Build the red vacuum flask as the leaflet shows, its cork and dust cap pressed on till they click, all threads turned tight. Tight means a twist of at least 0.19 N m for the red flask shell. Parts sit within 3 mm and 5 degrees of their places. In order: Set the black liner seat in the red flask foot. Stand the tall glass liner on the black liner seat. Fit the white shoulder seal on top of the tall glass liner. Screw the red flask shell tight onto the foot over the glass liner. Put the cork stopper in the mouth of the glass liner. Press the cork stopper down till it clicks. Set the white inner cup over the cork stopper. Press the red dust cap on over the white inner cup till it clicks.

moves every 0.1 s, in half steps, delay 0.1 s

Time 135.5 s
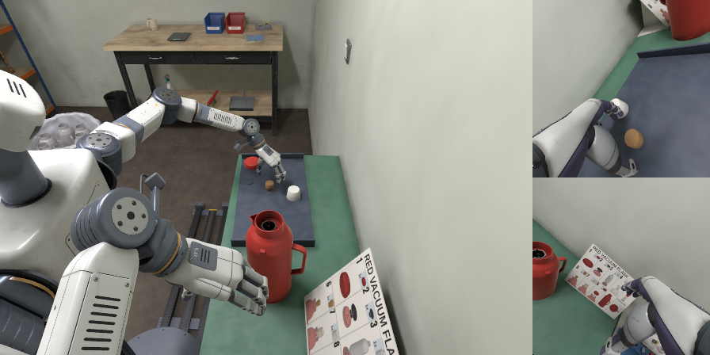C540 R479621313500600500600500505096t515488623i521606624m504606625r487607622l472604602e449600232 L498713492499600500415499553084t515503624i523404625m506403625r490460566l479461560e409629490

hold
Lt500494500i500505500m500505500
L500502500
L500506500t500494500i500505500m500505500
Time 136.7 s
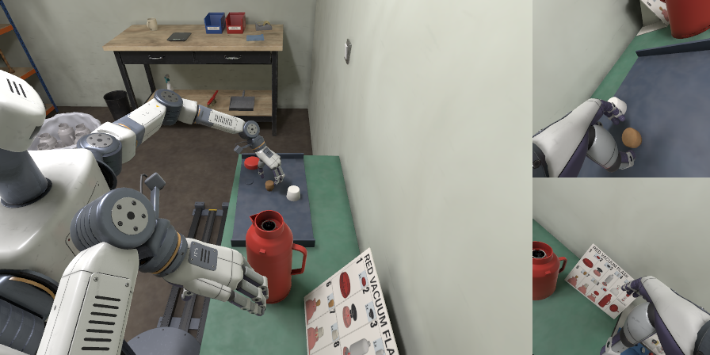C540 R479621313500600500600500506096t515488623i521606624m504606625r487607622l472604602e449600232 L498716492500600500415500553054t515487624i523419625m506418625r490460566l479461560e409631489

L502520501t500496500i500505500m500505500
L500520500t500496500i500505500m500505500
L500516500t500496500i500505500m500505500
L500512500t500496500i500505500m500505500
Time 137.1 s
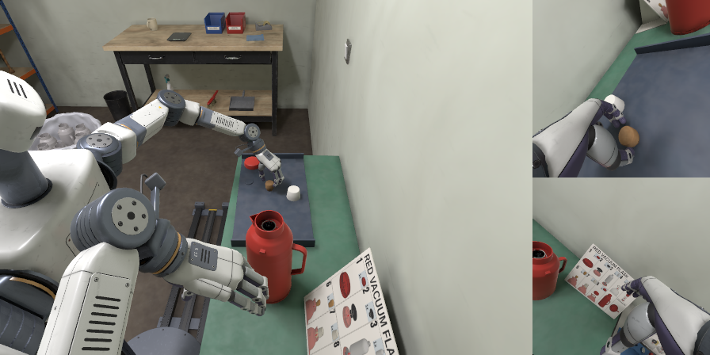C540 R479621313500600500600500505096t515488623i521606624m504606625r487607622l472604602e449600233 L498720492500600500415500553043t515482624i523425625m506424625r490460566l479461560e411631489

Lt500496500i500505500m500505500
Lt500496500i500505500m500505500
Lt500496500i500501500m500505500
Lt500501500m500505500
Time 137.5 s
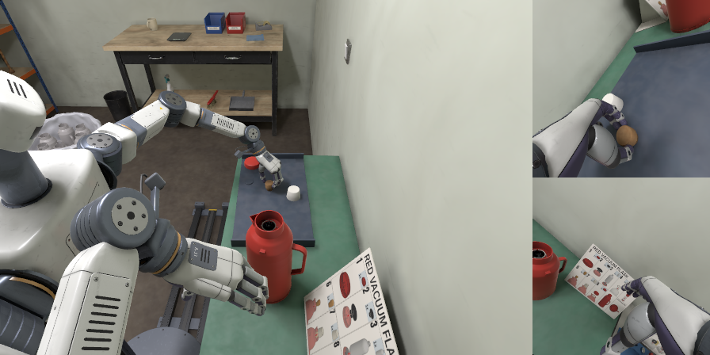C540 R479621313500600500600500506096t515488623i521606624m504606625r487607622l472604602e449600233 L498721492500600500415500553033t515479624i524431626m506431625r490460566l479461560e412632489

Lt500495499i500504499m500502499
Lt501488498i500507499m500504498r500499498l500500498
Lt501486497r500500497l501500497
Li499506499r500500497
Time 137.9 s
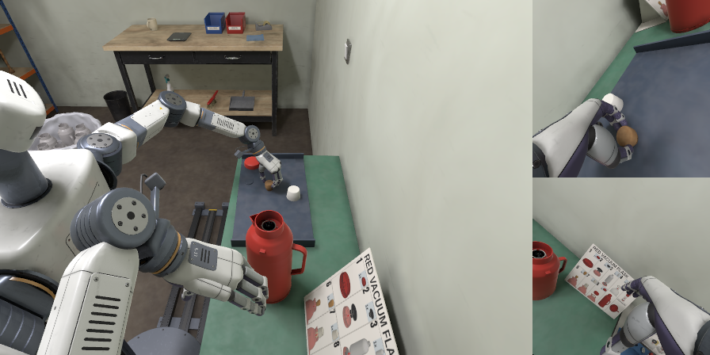C540 R479621313500600500600500506096t515488623i521606624m504606625r487607622l472604602e449600233 L498721492500600500415500553031t515478624i524432626m506432625r490459564l478461559e412632489

Lt501487497i499508498m500506498r500500497l501499497
Lm500507498r500500497
Lr500500497l500500498
L500484497t501486497r500500497l500500498
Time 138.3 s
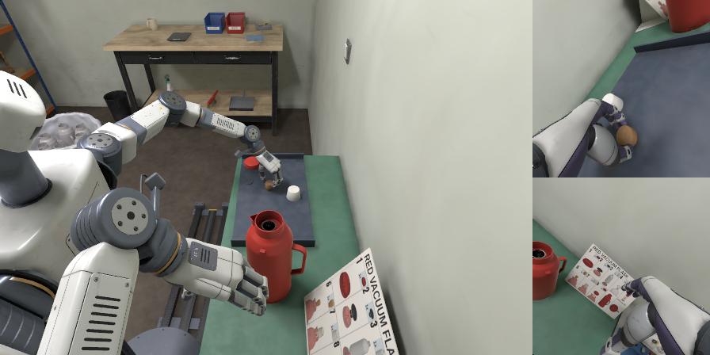C540 R479621313500600500600500506096t515488623i521606624m504606625r487607622l472604602e449600233 L498721492500600500415500553030t515477624i524432626m506432625r490460561l479460555e412632489

L499460492i498508498l500500498
L500436472r500499498l500499498
L497422443t501485497i498509498l500499498
L497414423i499509498m500507498r499499498
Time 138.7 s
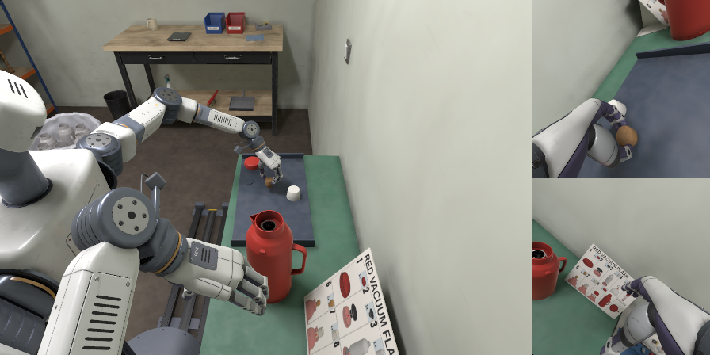C540 R479621313500600500600500506096t515488623i521606624m504606625r487607622l472604602e449600233 L498713489500600500415500553030t515477624i524432626m506432625r490459558l479459553e409629490

L497412413t502484497r499499499l500499499
L500412413t502482496i499510497m500508497l500499499
L500414413500500500500r500498499
L501412416
